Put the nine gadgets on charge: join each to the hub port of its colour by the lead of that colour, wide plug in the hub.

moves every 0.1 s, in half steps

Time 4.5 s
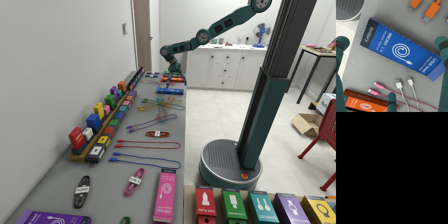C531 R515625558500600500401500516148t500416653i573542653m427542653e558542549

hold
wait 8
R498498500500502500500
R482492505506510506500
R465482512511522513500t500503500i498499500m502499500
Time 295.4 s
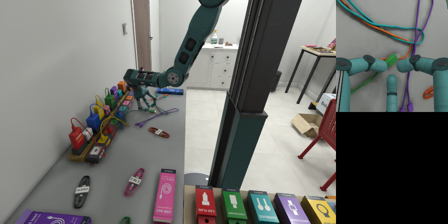C531 R475635483548588492529476407019t500482637i515509636m484509636e511567443

hold
R500508498
R502514496
R502518496500498502500
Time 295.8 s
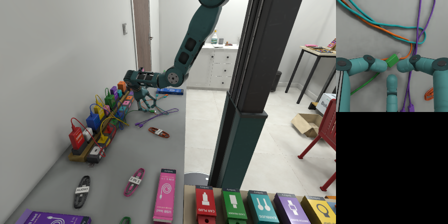C531 R475637483548588492529476407019t500482637i515509636m484509636e511567443

R502518496
R500518498
R500514498
R500510500
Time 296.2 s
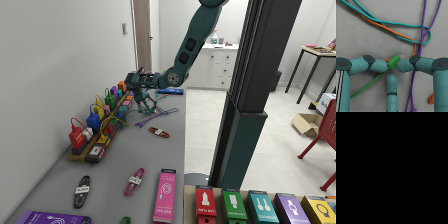C531 R475640482547588492530476408019t500482637i515509636m484509636e511567443

R500508500
R500506500
R500506500t500503500i498499500m502499500
Rt500505500i496498500m504498500
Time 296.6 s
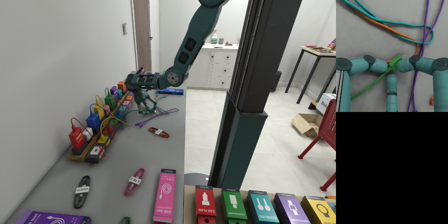C531 R475641482547588493530476407017t500484636i515509636m485509636e511567443

hold
Rt500504500i496498500m504498500
Rt500504500i496498500m504498500
Rt500504500i496498500m504498500
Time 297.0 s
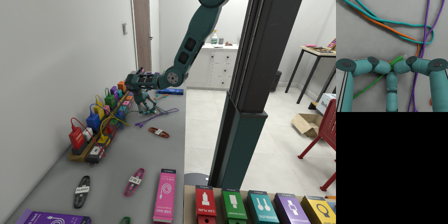C531 R475641482547588493530476407007t500489637i510506636m489506636e510567443

Rt500504500i496498500m504498500
Rt500505500i496498501m504498500
Rt500500499i496498500m500500499
Ri496498501
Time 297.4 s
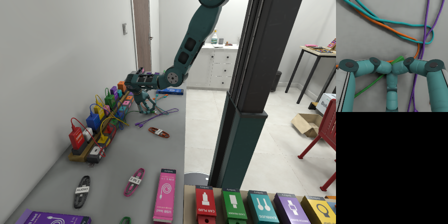C531 R475641482547588493530476407003t500490638i507504636m490506638e510567443

Ri496498500
Ri496498500
Ri496497500
Ri496497500
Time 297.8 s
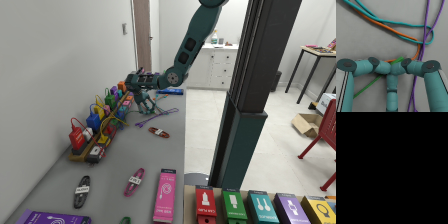C531 R475641482547588493530476407002t500489637i504502637m490506637e511567443

Rt500502498i498499498m502499498
Rt500505497i495497495m506497496
Rt500508496i492496493m509495494
Rt500507496i492495493m509495494
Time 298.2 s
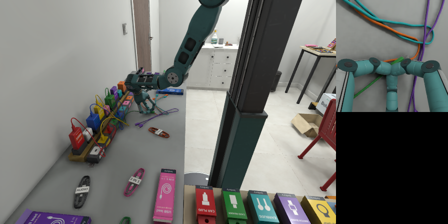C531 R475641482547588493530476407000t500491636i504502636m492505635e511567443

Ri493496494m507496495
Rt500503498i495497497m504498498
Rt500504497i494497496m505497497
Ri494496495
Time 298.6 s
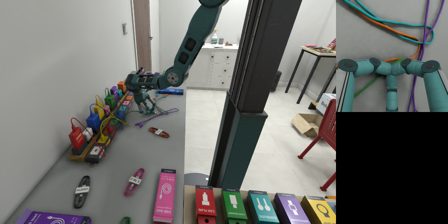C531 R475641482547588493530476407000t500491636i504502636m492505636e511567443

Rt500505497i493496495m506496496
R500494500t500506496i492495494m507496495
R500488500i491495493
R500484500m508496495
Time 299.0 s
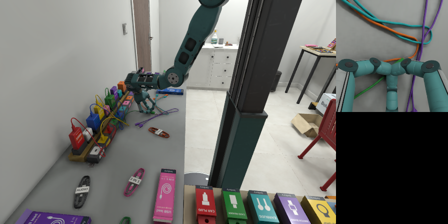C531 R475640482547588493530476407000t500491636i504502636m492505635e511567443

R500480500t500506496
R500474500
R500472500t500505497i493496495m506497496
R500482500t500501499i498499498m501499499
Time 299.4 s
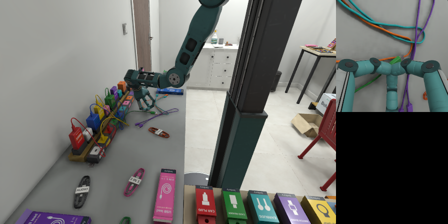C531 R475635482547588493530477407000t500491636i504502636m492504636e512568443

hold
Rm501500499
R500500500
R500498500t500501499
R500494500t500498499i501501499m499501499
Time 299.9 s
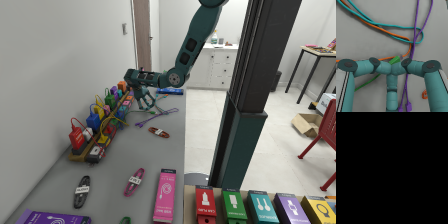C531 R475634482547588493530476407000t500490636i505503636m491505636e512568443

R500490500498502500500t500494500i508504500m495503500
R500492500t500491500i512507500m492504501
hold
hold
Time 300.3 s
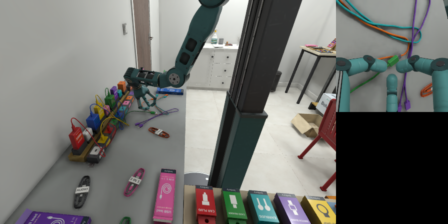C531 R475633482547588491529476407019t500481636i515509636m484509637e512568443

Rt500499500
hold
Rt500501500i499500500m501500500
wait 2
R498500492479500491500
R495504482457502480500
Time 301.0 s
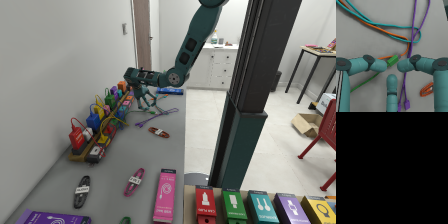C531 R475633482549587487528471409020t500482636i516509636m484509637e511567444

R491504480449502477500
R491506480451502479500
R495510486465502488500
R500518492484500495500
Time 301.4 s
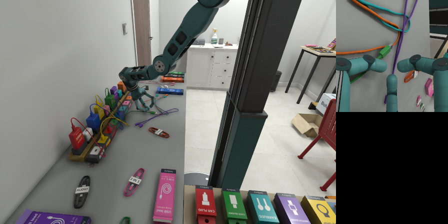C531 R474634477559570461521439423020t500482636i516509636m484509637e496557455

R506520500
R508512506
R515506517
R522502527
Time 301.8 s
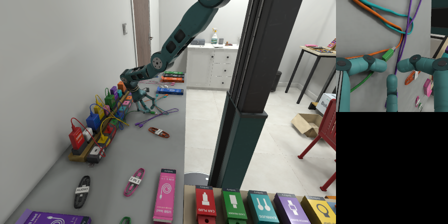C531 R476637478560569460521438424020t500482636i516509636m484509637e495555457

R528500534
R530500534
R528500528
R523500523
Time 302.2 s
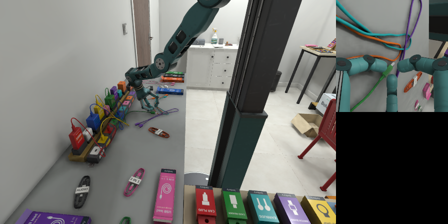C531 R481637485560569460521438424020t500482636i516509636m484509637e498557460

R509492510510502503500
R492482492523502509500
R483482477533504512500
R480494473537504512500
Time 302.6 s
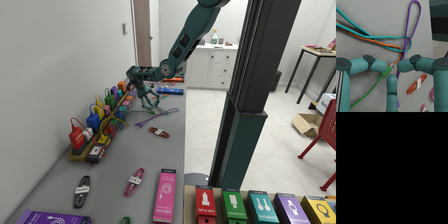C531 R481635485555577469523450416020t500482636i516509636m484509637e506563452

R478506473537504512500
R477508475537504514500
R481506481531502510500
hold
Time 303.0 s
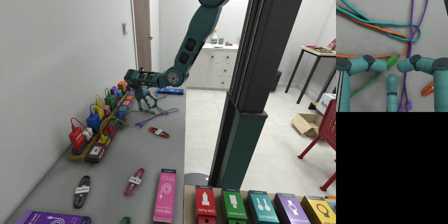C531 R476636481547587488524475406020t500482636i516509636m484509637e512568443

R498500498504500502500
R500500500
hold
R500504500498500496500
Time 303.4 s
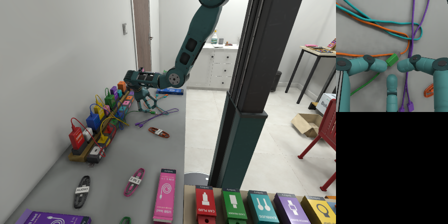C531 R476636480547588490524477406020t500482636i516509636m484509637e512568442

R500508500495498488500
R500512500495496482500
R500514500495494478500
R500514500497494484500
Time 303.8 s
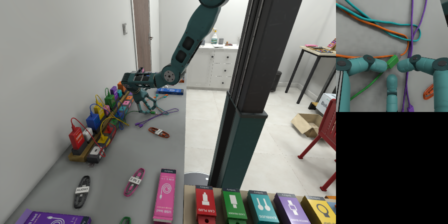C531 R476638480556582489523471407020t500482636i516509636m484509637e505565445

R500514500498498492500
R500514500
R500512500
R500508500
